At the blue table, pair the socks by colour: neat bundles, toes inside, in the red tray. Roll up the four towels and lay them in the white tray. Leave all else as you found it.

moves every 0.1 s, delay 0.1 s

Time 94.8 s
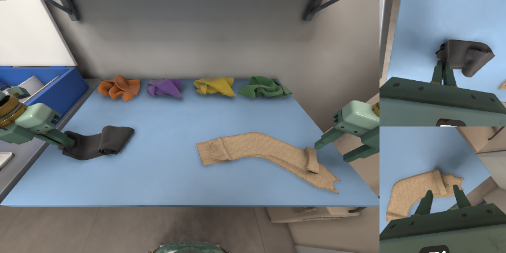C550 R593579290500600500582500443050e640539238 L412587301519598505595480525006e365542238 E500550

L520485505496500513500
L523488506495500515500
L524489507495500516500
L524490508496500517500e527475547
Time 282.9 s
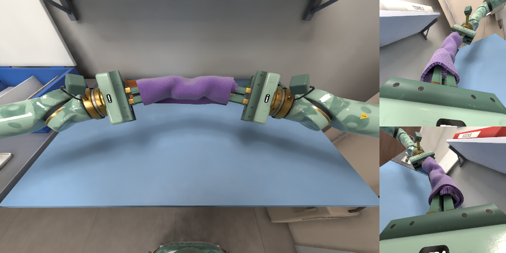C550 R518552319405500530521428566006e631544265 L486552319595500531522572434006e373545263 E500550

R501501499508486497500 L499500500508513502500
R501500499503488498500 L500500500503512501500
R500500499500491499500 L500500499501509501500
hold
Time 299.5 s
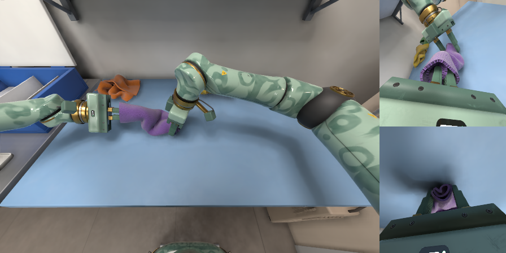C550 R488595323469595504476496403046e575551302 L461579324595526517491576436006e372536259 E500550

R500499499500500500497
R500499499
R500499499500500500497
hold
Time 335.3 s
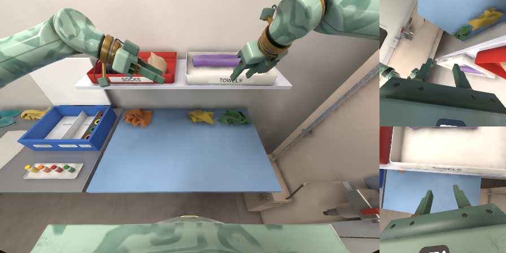C550 R546563354484587547595501531050e616518289 L480559347581557515472514595051e389539289 E500550

B485519500
B492511500
hold
hold
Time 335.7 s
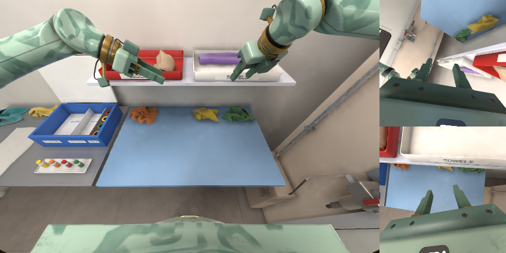C550 R547562354485587547595500530050e615518288 L480559347581557515472514595051e387539288 E500550

hold
hold
hold
hold
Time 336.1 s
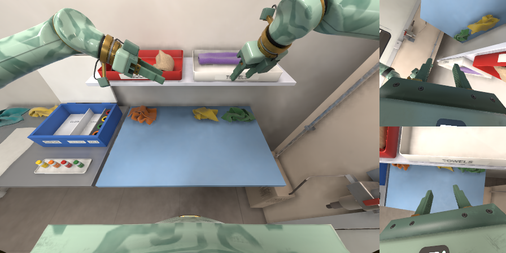C550 R546563354484587547595501531050e614518287 L480559347580557515472514595051e387539288 E500550

hold
hold
hold
hold
R500501500 L500501500
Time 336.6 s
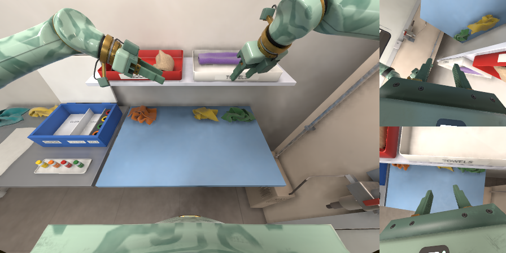C550 R546563354484587547595501531050e614518287 L480559347580557515472514595051e387539288 E500550

R500505500e500506501 L500504500e500508501
R500510500e501512502 L500510500e500516502
R500514500e501517502 L500515500e500522503
R500518500e502520503 L500518500e499525503
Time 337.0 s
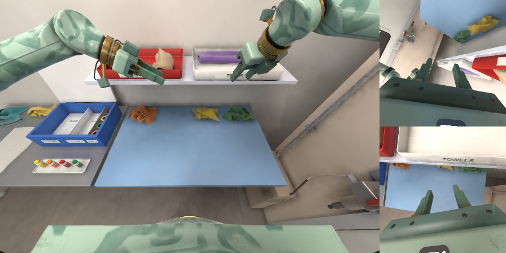C550 R546563354484587547595501531050e614518287 L480559347580557515472514595051e387540288 E500550

R500523500e502523504 L500523500e499528503
R500524500e502523504 L500524500e499526502
R500521500e502520503 L500521499e499523502
R500517499e501517503 L500517499e499519503
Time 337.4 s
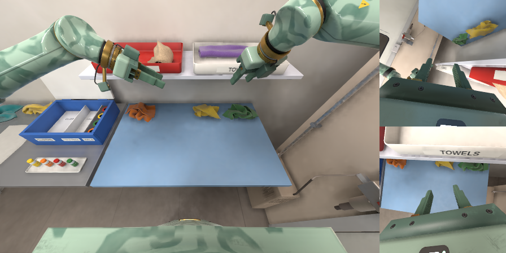C550 R546565352484587547595501530050e615521287 L480561345580558515472514595051e386544287 E500550

R500516499e501518503 L500516499e499519503
R500517500499500500500e501519503 L500517500499500500500e499521504
R500520500e501522504 L500520500e499524504
R500521500e502523504 L500521500e498525504
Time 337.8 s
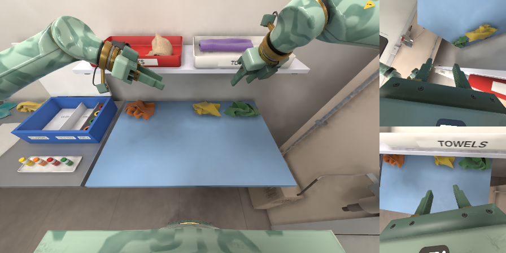C550 R546565350484587546595501531050e616519285 L480561343580558515472515595051e386544286 E500550

R500523500e503525504 L500523500e498527503
R500520499e502522504 L500520499e498524503
R500520499e502521504 L500520499e498523503
R500518500e502520504 L500518500e498522504
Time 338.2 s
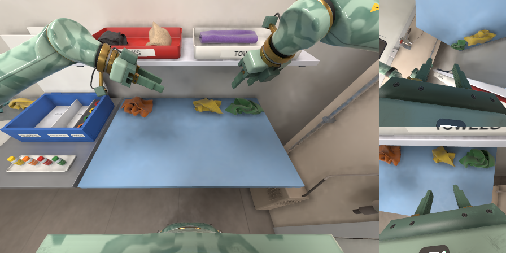C550 R546565346484587546595501530050e617521284 L480561340580558515472515595051e385546284 E500550

R500519500e502522504 L500520500e498524504
R500521500e502523505 L500520500e498525504
R500521499e502523505 L500520499e498524504
R500520499e503522505 L500520499e498524504
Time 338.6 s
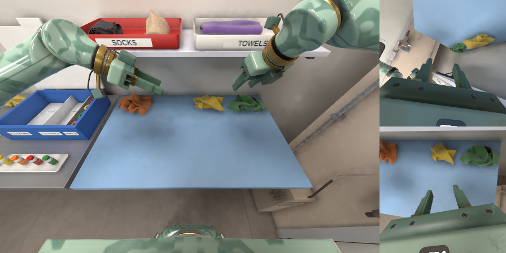C550 R546565343485587546595501531050e617521282 L480561336580558515472515595051e384547282 E500550

R500518500e502521505 L500519499e498523504
R500518500e502521505 L500519500e498523504
R500519499e502521505 L500518499e498523505
R500521499e503523505 L500520499e498525505
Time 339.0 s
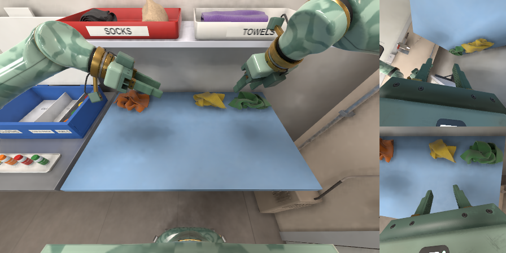C550 R546565339484587546595501531050e619521281 L480561333580558515472515595051e383548280 E500550

R500520499e503524506 L500520499e498525505
R500519499e503523506 L500520499e498525505
R500519499e503523506 L500519499e498525505
R500517499e502522506 L500517499e498524506
